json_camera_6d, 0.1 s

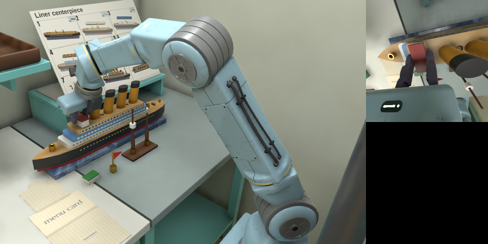R -279 -19 892, -34 68 65, 63 -36 69, 25. Camera 571, 6 -87 -49
{"arm": {"position": [-0.279, -0.019, 0.892], "rotation": [-0.703, -0.643, 0.305, 0.627, -0.358, 0.692], "gripper": 0.025}}

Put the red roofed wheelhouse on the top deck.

{"arm": {"position": [-0.279, -0.016, 0.894], "rotation": [-0.703, -0.643, 0.304, 0.627, -0.358, 0.692], "gripper": 0.000}}
